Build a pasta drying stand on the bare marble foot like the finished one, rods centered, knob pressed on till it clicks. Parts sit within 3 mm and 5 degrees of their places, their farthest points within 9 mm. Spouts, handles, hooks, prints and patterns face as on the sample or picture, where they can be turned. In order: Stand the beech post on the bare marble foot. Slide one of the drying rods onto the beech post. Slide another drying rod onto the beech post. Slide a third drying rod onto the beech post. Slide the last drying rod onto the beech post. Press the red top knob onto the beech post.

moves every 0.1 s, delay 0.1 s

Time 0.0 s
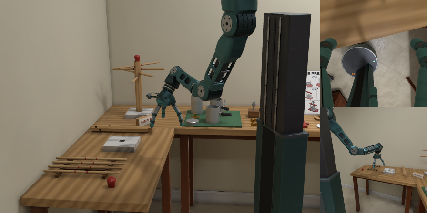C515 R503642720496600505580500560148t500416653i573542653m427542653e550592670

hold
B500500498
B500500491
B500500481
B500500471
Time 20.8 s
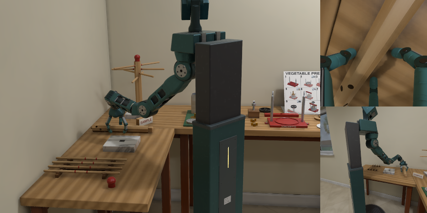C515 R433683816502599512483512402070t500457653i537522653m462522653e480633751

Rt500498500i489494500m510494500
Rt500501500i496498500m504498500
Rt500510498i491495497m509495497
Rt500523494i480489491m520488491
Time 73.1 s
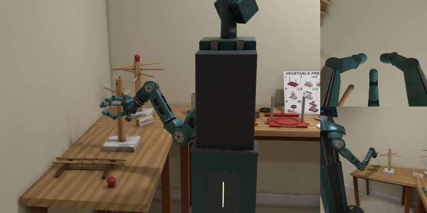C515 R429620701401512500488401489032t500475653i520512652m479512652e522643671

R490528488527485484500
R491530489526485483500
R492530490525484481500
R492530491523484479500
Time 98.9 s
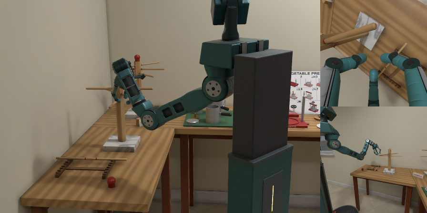C515 R452616713490592538480536409032t500476652i521512652m479512652e490622652

R482547477494502501500
R479548482494501501500
R477549486494500500500
R475548490494499499500
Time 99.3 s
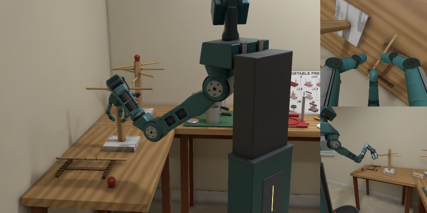C515 R444636703489595531478528407032t500476652i521512652m479512652e492629646

R472547493494498498500
R472546497493498498500
R473544500492497499500
R476540502492496500500
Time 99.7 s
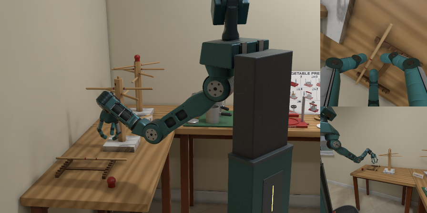C515 R433656700492597521481519404032t500476652i521512652m479512652e489627645

R482533504494496501500
R488525504496497501500
R493518503497498502500
R497511501
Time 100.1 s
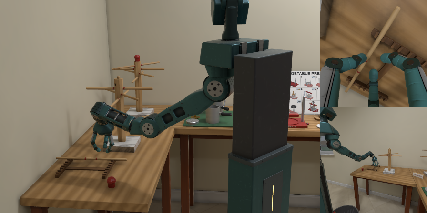C515 R426670700492599512486511402032t500476652i521512652m479512652e487622647

R499504501
hold
hold
R500500500
hold
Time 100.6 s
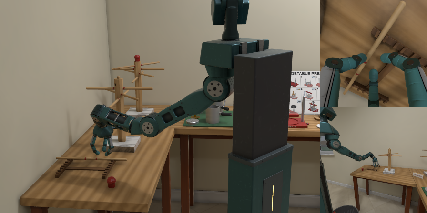C515 R425672700490599512486510402032t500476652i521512652m479512652e488623648

R500504501
R499510502500499499500
R499516503
R498519503
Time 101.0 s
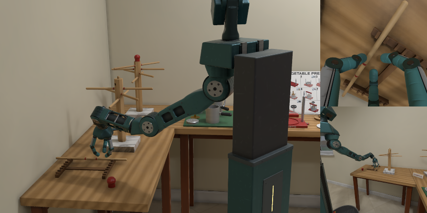C515 R425676701491599511487510401032t500476652i521512652m479512652e487622648

R499518503
R499513502
R499508501
hold
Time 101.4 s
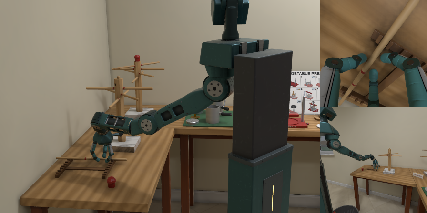C515 R425682702491599512487510401032t500476652i521512652m479512652e486620649

hold
hold
Rt500504500i496498500m504498500
hold
Rt500504500i496498500
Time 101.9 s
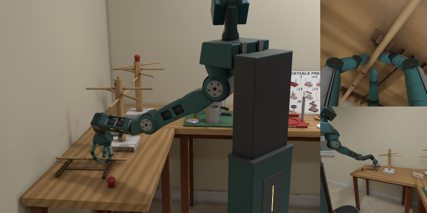C515 R424682702491599512487510401026t500479652i519511652m482511652e486620649

Rt500504500i496498500m504498500
Rt500504500i496498500m504498500
Rt500504500i496498500
Rt500505497i493496496m507496496
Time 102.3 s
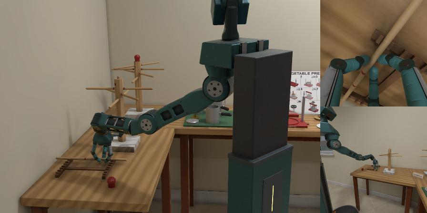C515 R424682702491599512487510401018t500482653i515509653m485508652e486620649

Rt500513493i484491490m516491490
R500497500t500518490i479488485m521488486
R500492500t500519489i480488485m519489486
R500487500t500521488i483490488m517490487
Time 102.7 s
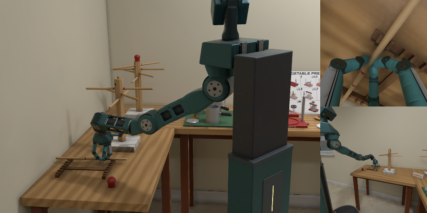C515 R424681702491599512487510401006t500482652i506504647m494504648e486620649

R500482500i484491488
R500480500t500522488
R500481500
R500484500
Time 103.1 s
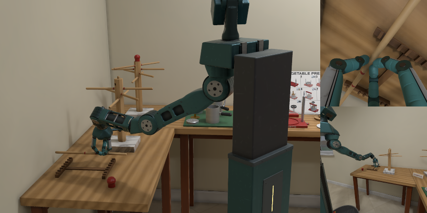C515 R424673702491599512487510401005t500482652i506504647m494504648e486620649

R500488500
R500493500
R500497500
hold
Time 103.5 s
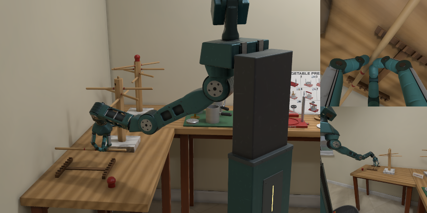C515 R424669702491599512487510401005t500482652i506504647m494504648e486620649

hold
R502490498500505506500
R503479496500510513500
R506468494500514521500
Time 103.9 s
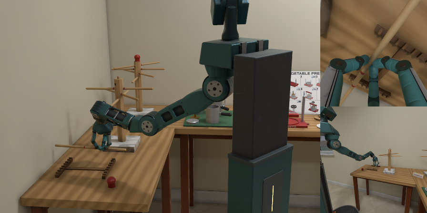C515 R425665701483598512479509403005t500482652i506504647m494504648e489624648

R509461493499516527500
R512457493498517530500
R512457494497516531500
R512457495497515532500
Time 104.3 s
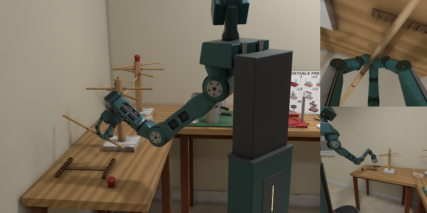C515 R429645698443580518455488412005t500482652i506504647m494504648e498635646

R512457498497514532500
R513458500496514531500
R514459502495514531500
R515461505494514531500
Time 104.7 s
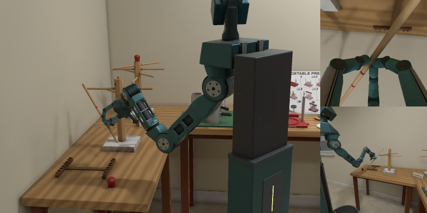C515 R433629698420554527449463422005t500482652i506504647m494504648e506642646

R517463508492515531500
R517465512491515530500
R517467517490515529500
R517469522488515529500
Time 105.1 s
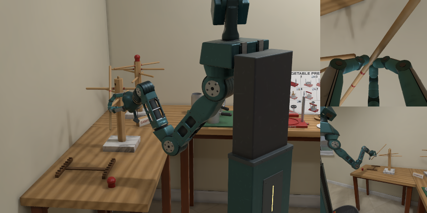C515 R440613704411521541457432441005t500482652i506504647m494504648e511644648

R517471525486515528500
R518472527485516528500
R518474529485516527500
R519476532484515527500
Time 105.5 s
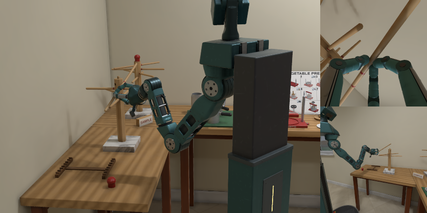C515 R447600716419497559479408467005t500482652i506504647m494504648e513643653

R519477534483514527500
R521479535483514527500
R522482536482515526500
R523486537482514526500
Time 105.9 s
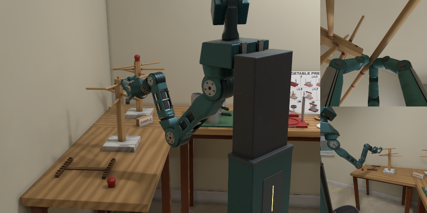C515 R456591732437488577512401494005t500482652i506504647m494504648e515638662

R524488538482514527500
R524492537481513527500
R524494536481513526500
R524497534481513526500
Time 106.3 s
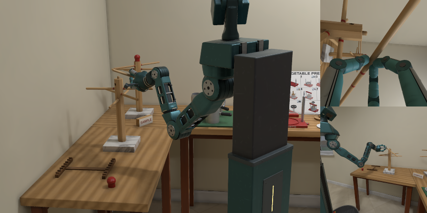C515 R466587748458492590549414515005t500482652i506504647m494504648e517633670

R523499533481513526500
R523501532481512526500
R523502531480512526500
R523503529480512526500
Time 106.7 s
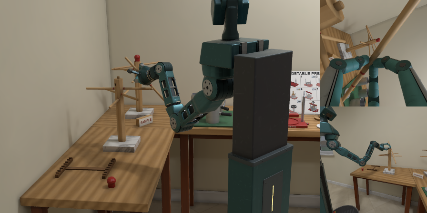C515 R477588764478511597583450525005t500482652i506504647m494504648e521627677

R523504529480512526500
R523505528480512526500
R523505528480512525500
R522505527480512525500
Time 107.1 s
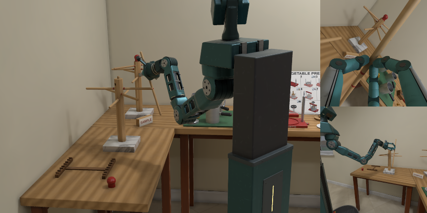C515 R485590775486531594597485519005t500482652i506504647m494504648e526620685

R522505527480512526500
R522506526480512526500
R521506525480512526500
R520506523481512526500
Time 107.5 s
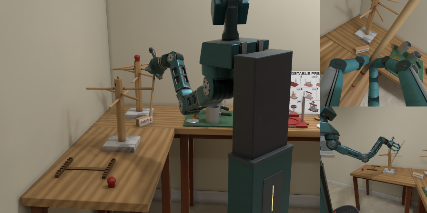C515 R495594788485557581595530496005t500482652i506504647m494504648e532611692

R520506522481512526500
R520507521481512526500
R518507520481512526500
R516507518480512526500
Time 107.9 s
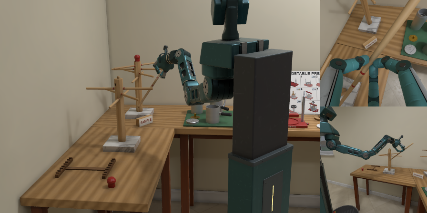C515 R502598797474572565575557467005t500482652i506504647m494504648e539602697

R514506516481512526500
R509506511481511525500
R502506506482508522500
R493503498488505515500
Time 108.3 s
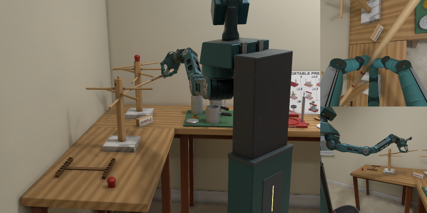C515 R505600800459576550551565443005t500482652i506504647m494504648e544591700

R486502492495502507500
R488501493
R494500497
hold
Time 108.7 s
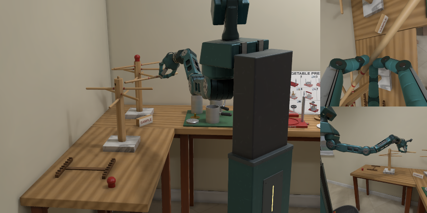C515 R501600798455576547545565439005t500482652i506504647m494504648e542593700

hold
hold
hold
Re500498500
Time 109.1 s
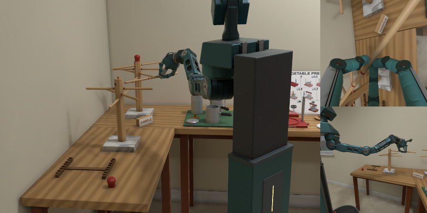C515 R501601798455576547546565439005t500482652i506504647m494504648e542594700

R500501499499500500500
Re500496499
Re500496498
Re500494498
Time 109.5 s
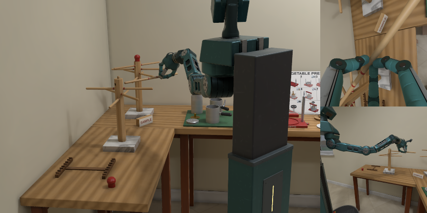C515 R501601798455576546546564438005t500482652i506504647m494504648e542592699

Re500494498
Re500493497
Re500492497
Re500491497
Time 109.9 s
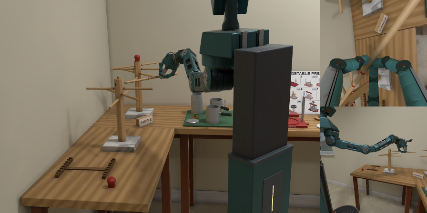C515 R501601798455576546546564438005t500482652i506504647m494504648e542589698

Re500490497
R500500500e500489497
Re500489497
Re500488497
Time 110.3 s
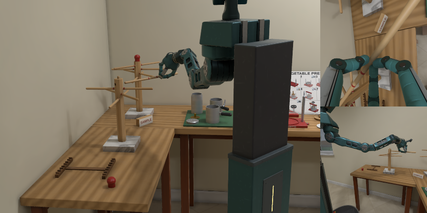C515 R501601798455576546546564438005t500482652i506504647m494504648e543584697

Re500487497
Re500487497
Re500486497
Re500485497
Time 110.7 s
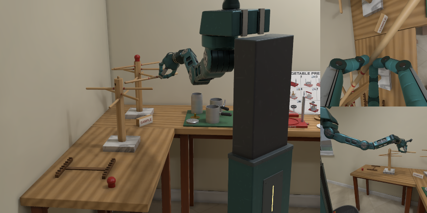C515 R501601798455576546546564438005t500482652i506504647m494504648e543579696

R500500500e500484498
Re500484498
Re500484499
Re500486499
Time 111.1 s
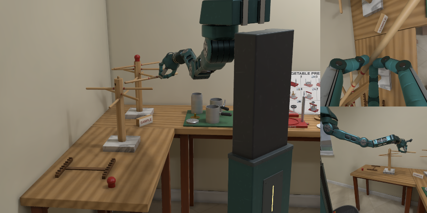C515 R501601798455576546546564438005t500482652i506504647m494504648e543572695

R500499500e500488499
Re500491500
Re500493500
hold
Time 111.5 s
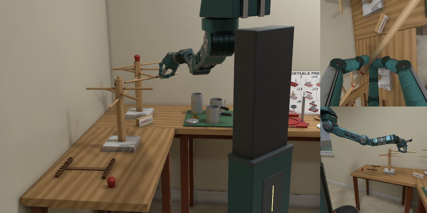C515 R501601798455576546546564438005t500482652i506504647m494504648e543568695

hold
hold
R498500499
R497500498
R496500497500500501500
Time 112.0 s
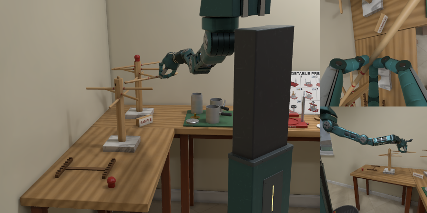C515 R501601798455576546546564438005t500482652i506504647m494504648e543568694

R495500497
R496500497
R497500498
hold
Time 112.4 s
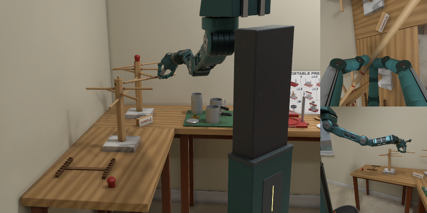C515 R499601796454576546545565438005t500482652i506504647m494504648e542570693

hold
hold
R499499499
R498499498
R496500497499500501500
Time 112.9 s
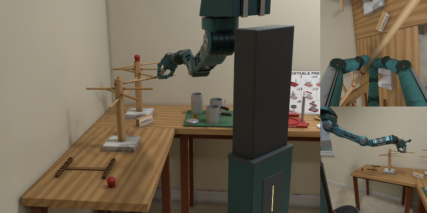C515 R499601796454576546545565438005t500482652i506504647m494504648e542571693

R495500497
R494499497
R494499496
hold
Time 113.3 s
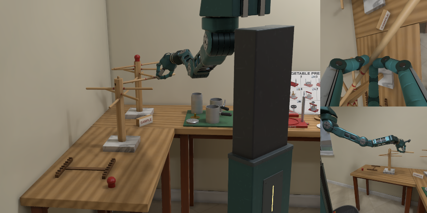C515 R496601795454576546545564438005t500482652i506504647m494504648e541573692

hold
hold
R496500497
R491501494500499501500
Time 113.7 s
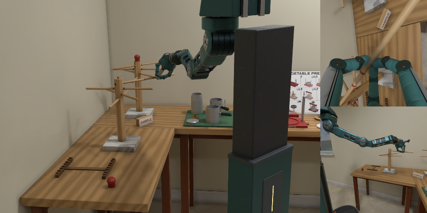C515 R495601794454576546545564438005t500482652i506504647m494504648e540573692

R485501489
R481500486500500501500
R477500484501500501500
R476499484
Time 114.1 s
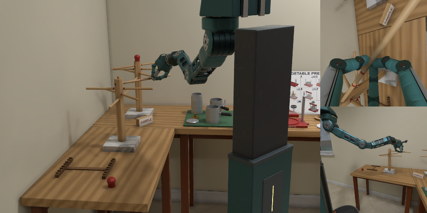C515 R488601788453575546544565439005t500482652i506504647m494504648e537580687

R475499483501500501500
R475500483
R475501482501500501500
R475500482
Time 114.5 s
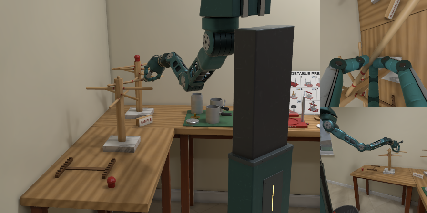C515 R478601781452574547543567439005t500482652i506504647m494504648e532586682

R475500483501500501500
R475500483501500501500
R475499483501500501500
R475499483501500501500
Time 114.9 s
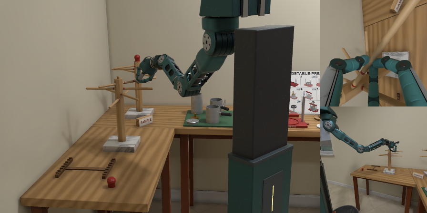C515 R466601772451573548542568441005t500482652i506503647m494504648e527590676

R478500484501501501500
R481501486
R485499489
R489499492500500501500
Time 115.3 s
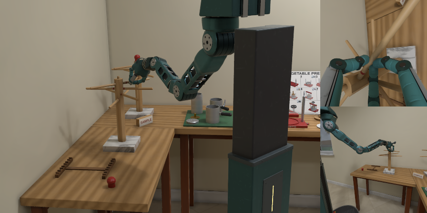C515 R459601767451572549542569441005t500482652i506503647m494504648e523592672

R495500496
R498500499
hold
hold
hold
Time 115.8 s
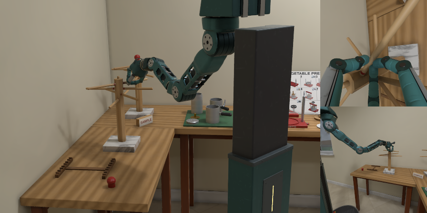C515 R457601766451572549541569441005t500482652i506503647m494504648e523592672

Rt500516492i491495494m510495493
Rt500504498i504502502m496502501
Rt500495500i514508505m486508504
Rt500494501i516509506m485509505
Rt500493501i515509505m487507504
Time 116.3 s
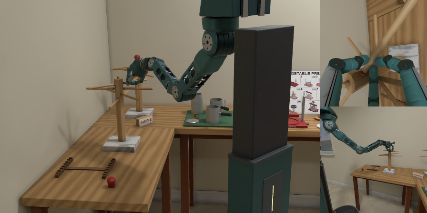C515 R457601766450571549541569441024t500478652i517510651m483510651e523592672

Rt500497501i506503502m495503502
Ri501500500
Rt500501500i498499499m501500500
R502498498
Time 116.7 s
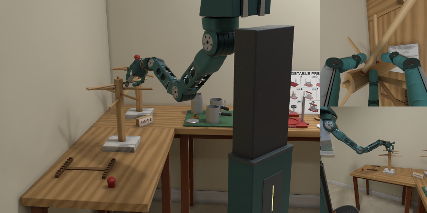C515 R457601766450571549541569441034t500475653i522513653m478513653e523592672

R504495495
R506492494
R507490493
R506491494
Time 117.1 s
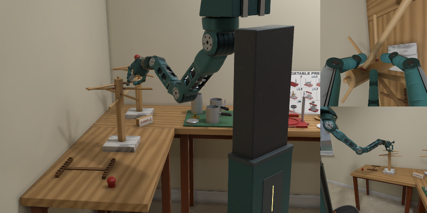C515 R460598764450571549541569441033t500476653i521512652m479512653e524594671

R503494496
R501497499
hold
R500500500
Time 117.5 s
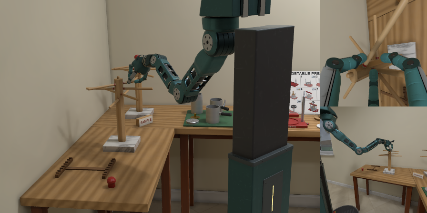C515 R461597763451572549541569441033t500476653i521512652m479512653e524594670

hold
R500500499501500499500t500498500i502501500m498501500
R500497493502498498500t500492500i507504500m493504500
R500495485503496496500t500487500i511506500m489506500
R499492474505494493500
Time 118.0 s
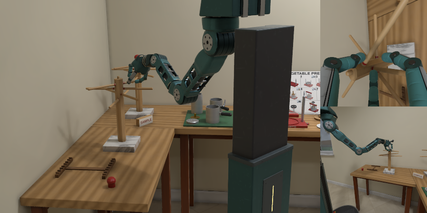C515 R461596760451572550545570444047t500468653i527516652m473516653e524596669

R497491465507492491500
R495495455507490490500
R492502448506488489500
R490508447504488489500
